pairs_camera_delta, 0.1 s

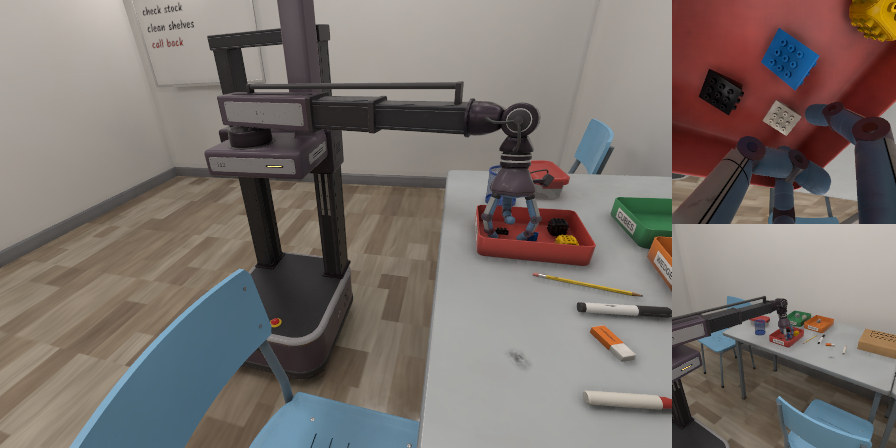R 389 20 785, 2 96 29, -28 29 -92, 44, tips 0 28 103, 26 15 147, -26 15 147. Camera 455, -8 -88 -47

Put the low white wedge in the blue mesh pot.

position x=+2 y=+17 z=+9 rotation rx=-0.2 ry=+0.0 rz=+0.1 grip=-1 thumb thumb_x=+0 thumb_y=+0 thumb_z=+0 index index_x=+0 index_y=+0 index_z=+0 middle middle_x=+0 middle_y=+0 middle_z=+0
